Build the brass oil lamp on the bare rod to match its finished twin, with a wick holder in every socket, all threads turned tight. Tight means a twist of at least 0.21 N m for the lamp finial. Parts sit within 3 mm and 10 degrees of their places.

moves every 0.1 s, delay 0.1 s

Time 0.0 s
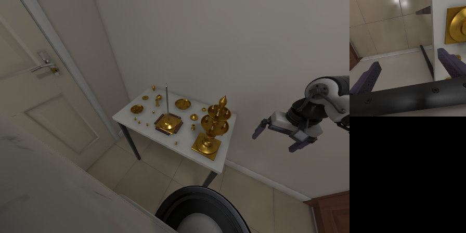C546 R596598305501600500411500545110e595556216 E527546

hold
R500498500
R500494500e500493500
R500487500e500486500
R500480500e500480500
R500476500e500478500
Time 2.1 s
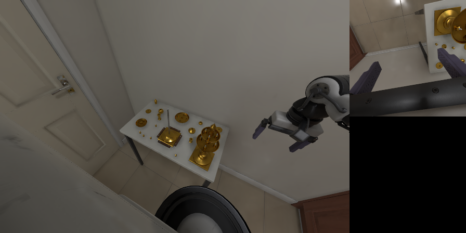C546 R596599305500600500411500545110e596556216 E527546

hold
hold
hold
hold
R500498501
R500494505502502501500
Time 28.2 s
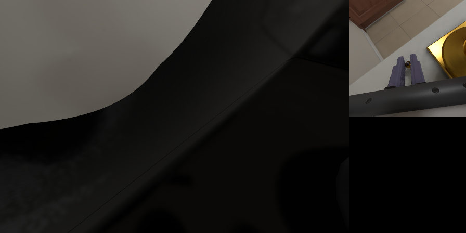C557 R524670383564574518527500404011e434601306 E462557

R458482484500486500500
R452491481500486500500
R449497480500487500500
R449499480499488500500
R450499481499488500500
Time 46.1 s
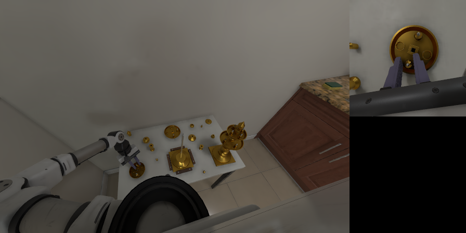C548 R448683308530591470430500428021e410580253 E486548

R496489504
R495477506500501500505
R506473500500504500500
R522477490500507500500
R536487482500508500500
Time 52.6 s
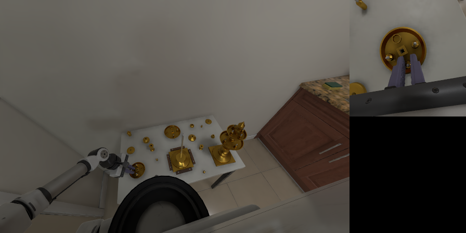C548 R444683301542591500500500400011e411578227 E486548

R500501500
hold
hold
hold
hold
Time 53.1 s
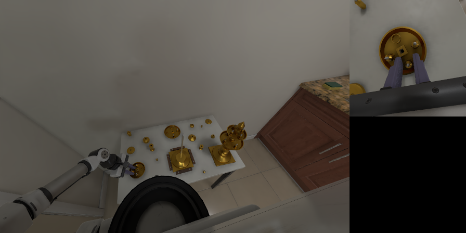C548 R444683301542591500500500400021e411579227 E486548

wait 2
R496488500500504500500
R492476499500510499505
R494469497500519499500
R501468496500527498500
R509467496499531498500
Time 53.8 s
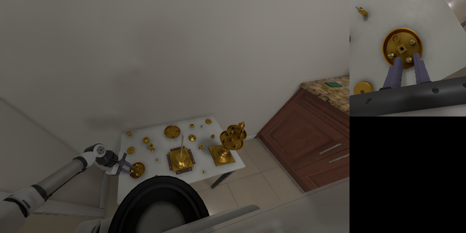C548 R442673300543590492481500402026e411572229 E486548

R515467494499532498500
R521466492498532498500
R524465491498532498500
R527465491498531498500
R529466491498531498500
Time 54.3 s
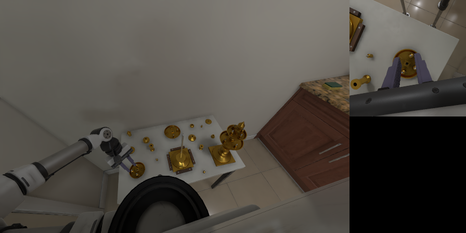C548 R453654296533588465427500432026e411562238 E486548

R531466491498531498500
R531467491498531499500
R532469490497530499500
R533471491497530499500
R534473491497531500500
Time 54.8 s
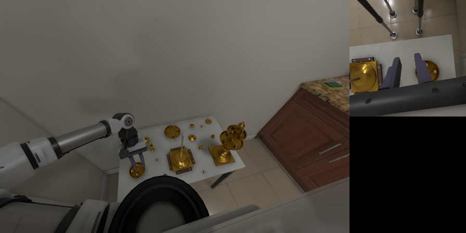C548 R469637292510586450402500480026e414553253 E486548

R534476492497531500500e512486544
R534479492497531500500e515488548
R534482493497531500500e519491552
R535486494498531500500e523495556
R535490495498531500500e530496559
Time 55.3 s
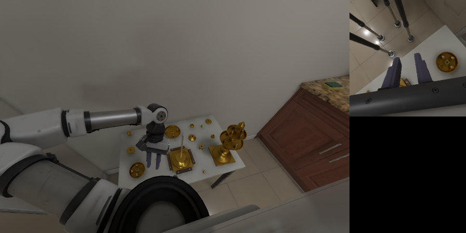C548 R487626288480584449407500536026e423548279 E486548

R535494496498531501500e537500563
R536498497498531501500e545502564
R536503499498532501500
R536508501498532502500
R537513503498531502500
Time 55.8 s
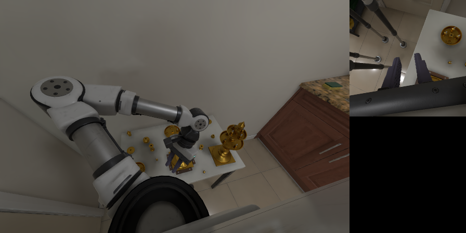C548 R503626287455581464437500578026e448549312 E486548

R538517504498531502500
R538523506499530501500
R538528508500530501500
R537532510500530502500
R536534511500530502500e573512514
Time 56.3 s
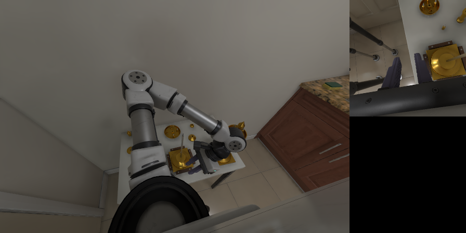C548 R525639291438578495493500600026e485561331 E486548

R535537512500529501500e571505505
R534538512501528501500e564511501
R533540512501528501500
R531540513501529501500
R527539511501529501500
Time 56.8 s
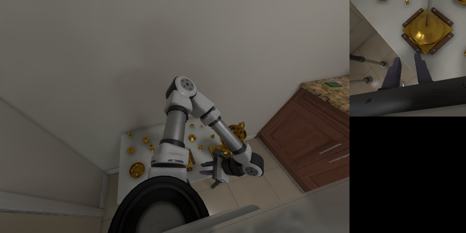C548 R542659298441576528543501590026e517569332 E486548

R522537509501527501500
R514531506501520500500
R506523503501512499500
R502513501501505499500
hold
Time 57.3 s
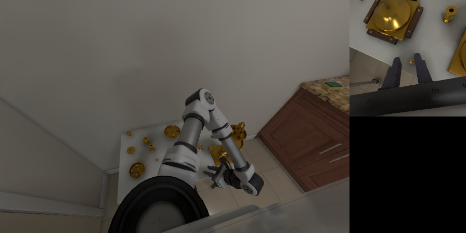C548 R548673301451574546568500573026e529576330 E486548

hold
hold
R496508503
R494516507
R493521508
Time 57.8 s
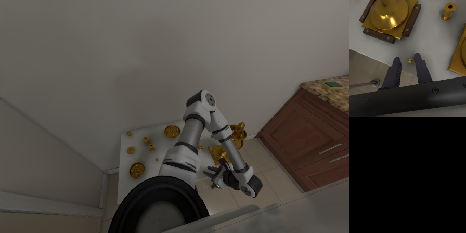C548 R547675301451574546568500573026e529578330 E486548

R495520506
R497516503
R499510502
hold
hold
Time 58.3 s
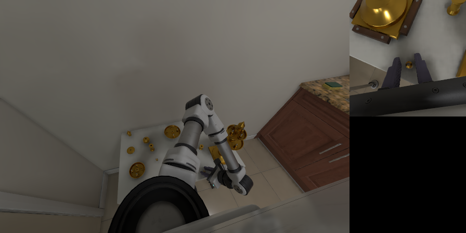C548 R546683304451574546568500573026e529582330 E486548

hold
R500500500500500500474
hold
hold
hold
hold
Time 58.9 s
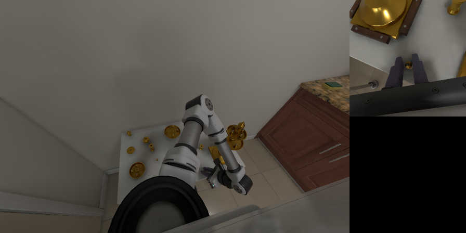C548 R546683304451574546568500573012e529582330 E486548

hold
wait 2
R499487500500495500500
R497472500500489500500e484486506
R493461500499480500500
R487457500499472500500
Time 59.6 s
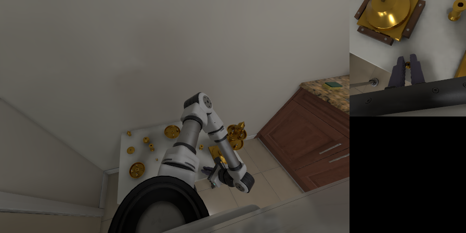C548 R545676304447574541560500580011e523577332 E486548

R482454501500468501500
R478452501500469501500
R476450501500471501500
R474449500500472501500
R473448500500473501500
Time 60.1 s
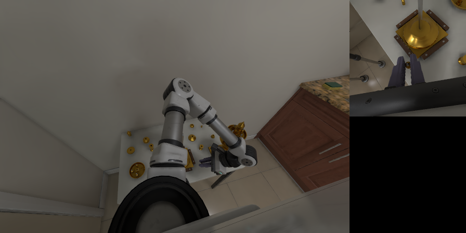C548 R535652304434575508512500599011e499561333 E486548

R472449501499473501500
R472450502499474501500
R472450502499474501500
R472450502500474501500e443479475
R471451503500473501500e444483471
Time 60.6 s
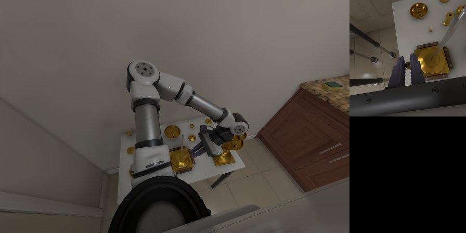C548 R521625304438575477466500594011e471546323 E486548

R471452505499473501500e445490469
R471453506499472501500e448493467
R470456507499471501500
R471458508499469501500
R472462510500468500500e465491462
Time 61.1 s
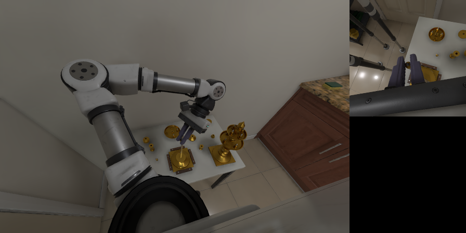C548 R506601307456575450425500566011e446539305 E486548

R473467512500467500500e466501466
R475475514499467500500e472502469
R477481517499467500500e480496470
R480489519499466501500e485494473
R482496521500466501500e485500478
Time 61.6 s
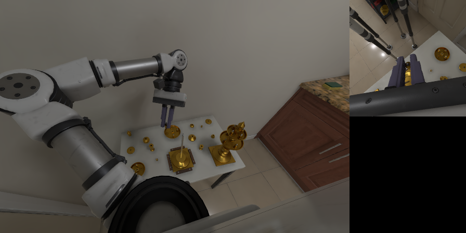C548 R493587314492574434401501513011e433538288 E486548

R485506523500467500500e481517485
R488514526500467499500
R491524529500467500500
R493531531500467500500
R497540531500469500500e490518495
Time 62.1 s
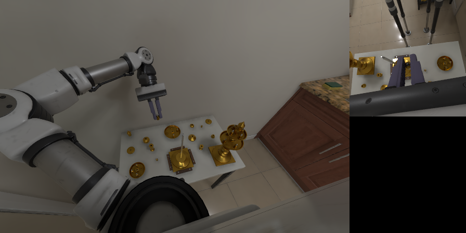C548 R487594327530574440411500454011e425547283 E486548

R499545532500470500500e491519497
R501549532501472500500e492521499
R502550531501474500500e493524501
R503552530501476500500e495525504
R505552530501477500500
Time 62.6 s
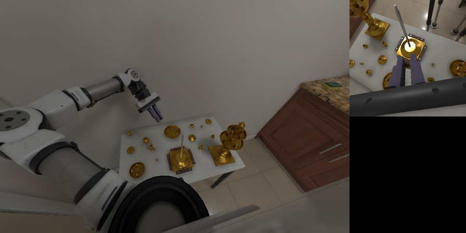C548 R487618343556574462444499417011e421558283 E486548

R506553529501478500500
R506553528501479500500
R506553527500479500500e500525507
R507553527500479501500
R507553526501479501500
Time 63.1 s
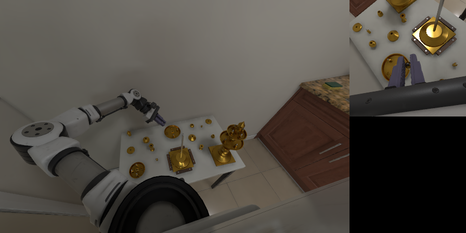C548 R489645358566574486480499402011e421572287 E486548

R507553525501478500500
R506551523501477500500
R505547519501477500500
R504537512501483501500
R503527506500489501500
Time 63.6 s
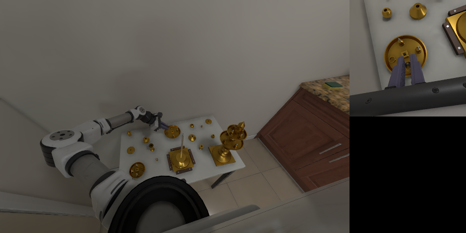C548 R492673369566574514521499402011e422585289 E486548

R502514502
hold
R500500500501500500500
hold
hold
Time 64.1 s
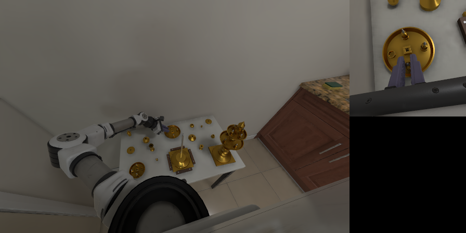C548 R492677370565574517526500403011e422587289 E486548

hold
R501502500
R501505500
R500506500
R500506500
R500506500
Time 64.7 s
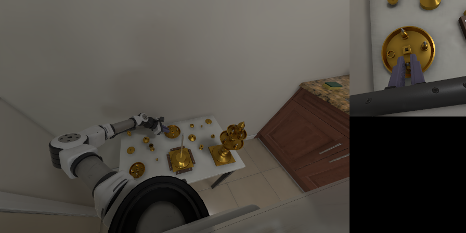C548 R492678370565574517525500403011e422589289 E486548

R500506500
R500506500
R500506500
R500505500
R500503500500500500510
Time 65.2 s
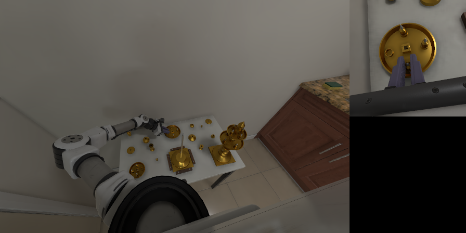C548 R492682370565574517525500403011e423591289 E486548

hold
hold
hold
hold
hold
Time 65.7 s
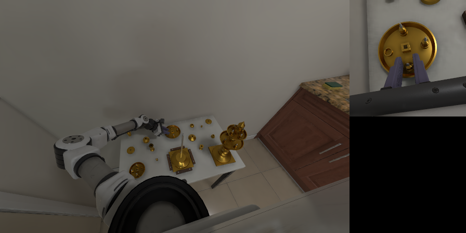C548 R492682370565574517525500403021e423591290 E486548

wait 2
R492490498e496490495
R487481497500500501506e494479494
R498475501499500504500e500469505
R518476506498499506500e509466519
R537483512498499507500e521467533
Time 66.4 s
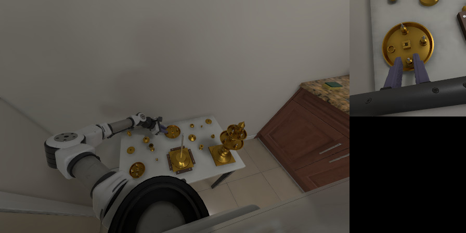C548 R491674370562577517526500403021e423580292 E486548

R547492514498499506500e529472539
R552497514498500505500
R552499513498500505500
R553500512499499505500
R553500511499499505500
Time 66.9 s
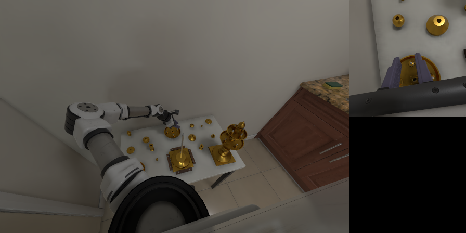C548 R518670378553584515527500404027e441568312 E486548

R552498510499500505500
R552496510498500505500
R552495510498499505500
R552494510499499505500
R548497509499499505500
